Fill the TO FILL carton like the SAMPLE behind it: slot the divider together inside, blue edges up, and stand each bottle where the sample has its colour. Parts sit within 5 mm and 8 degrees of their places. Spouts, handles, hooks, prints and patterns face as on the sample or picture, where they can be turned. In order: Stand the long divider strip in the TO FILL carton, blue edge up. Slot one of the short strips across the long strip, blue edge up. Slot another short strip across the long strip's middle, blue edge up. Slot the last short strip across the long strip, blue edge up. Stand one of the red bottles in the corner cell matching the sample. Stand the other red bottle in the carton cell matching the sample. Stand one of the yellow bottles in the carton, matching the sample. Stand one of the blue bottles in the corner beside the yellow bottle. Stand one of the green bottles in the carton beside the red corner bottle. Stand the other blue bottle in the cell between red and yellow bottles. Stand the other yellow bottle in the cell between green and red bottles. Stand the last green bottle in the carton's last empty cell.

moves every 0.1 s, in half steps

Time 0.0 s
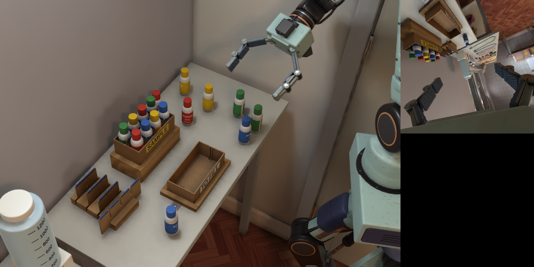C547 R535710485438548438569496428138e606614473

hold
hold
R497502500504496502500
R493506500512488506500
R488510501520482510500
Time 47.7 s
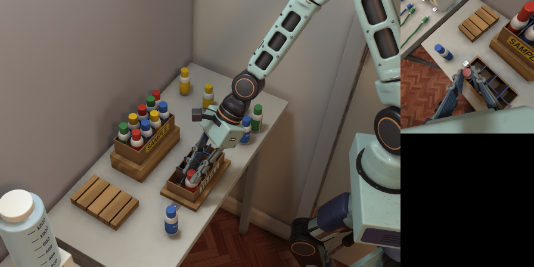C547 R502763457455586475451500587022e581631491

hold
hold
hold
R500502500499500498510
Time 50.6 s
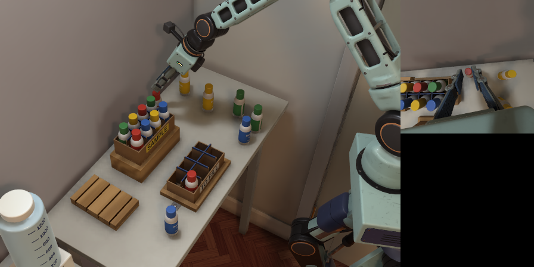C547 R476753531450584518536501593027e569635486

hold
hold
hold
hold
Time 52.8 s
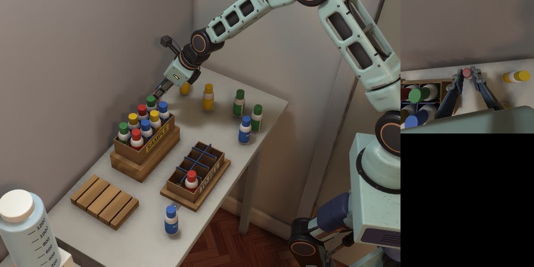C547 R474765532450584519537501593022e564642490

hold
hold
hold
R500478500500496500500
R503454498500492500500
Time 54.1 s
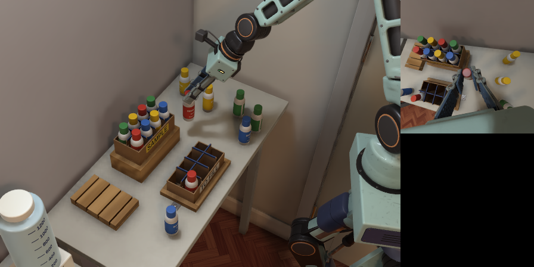C547 R500745511446584505509500600022e594624488

R534486407500480500500
R520484402498480501500
R506486399497480500500
R498488405499480498500
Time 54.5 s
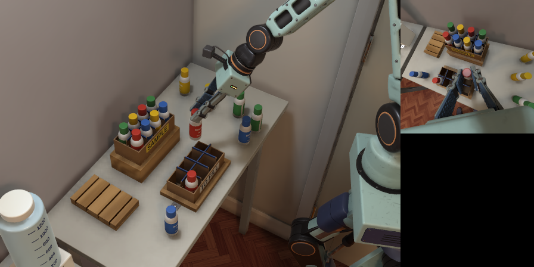C547 R504742489446584497494500600022e600619482

R497490424499484498500
R499492447498490501500
R498496474498494501500
hold
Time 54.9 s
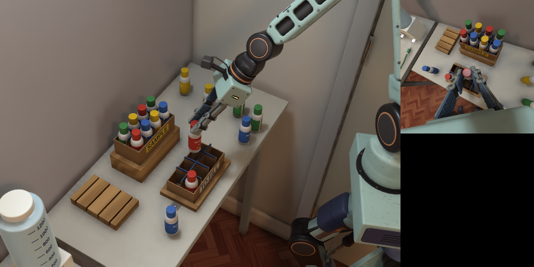C547 R503740480447584493487500599022e600617479

hold
hold
R500518500
R498540501
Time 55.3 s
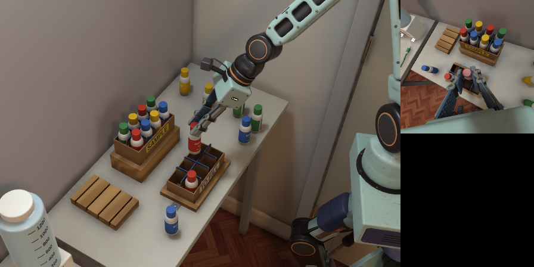C547 R503743480447584493487501599022e599618480

R498558501
R500564500
R502564499
R502562499
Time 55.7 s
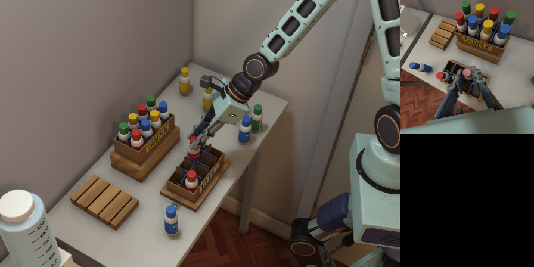C547 R503757480446584492487501599022e591625489

R501548502
R500530500
R500512500
hold
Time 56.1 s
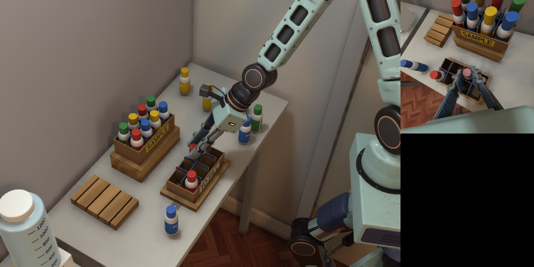C547 R503763480446584493487501599022e586629493

hold
R500502500500500500510
R500502500500500500504
hold
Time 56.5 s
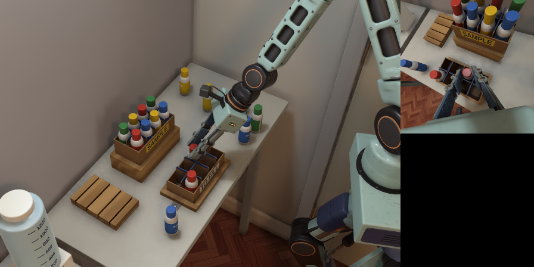C547 R503763480447584493487501599028e586629493

hold
hold
hold
R500474500
R501448504500502500500
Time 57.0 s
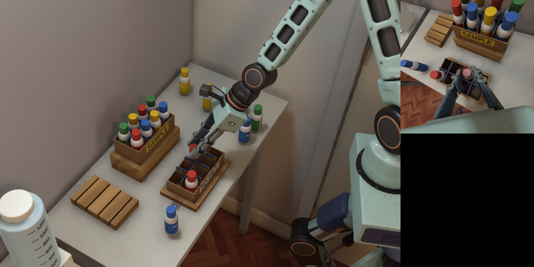C547 R503761480446584493487501599027e587628492

R505442521500512497500
R508456541500524497500
R511476563499530496500
R515494583499532496500
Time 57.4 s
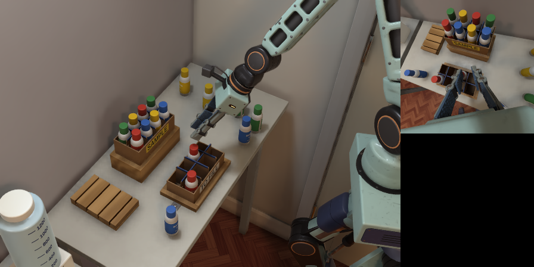C547 R505752488448585501502501600027e592621482

R516500590499532496500
R517502589501532494500
R518502590501534494500
R516500590499534496500
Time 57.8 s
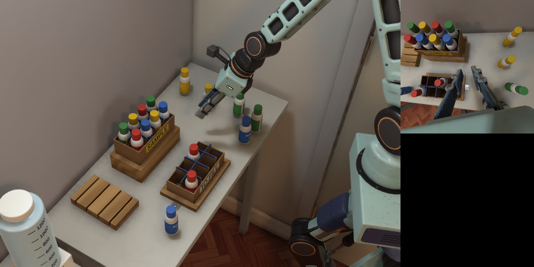C547 R508752508453587512527501596027e590620480

R517500589498534494500
R518502590498534494500
R517502589499532496500e460510489
R516502587499532496500e459512490
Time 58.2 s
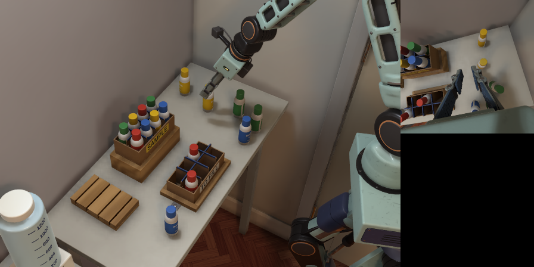C547 R512753528461590521550502586027e583622479

R512500568499526496500
R511500549500518497500
R506500525502510499500
hold
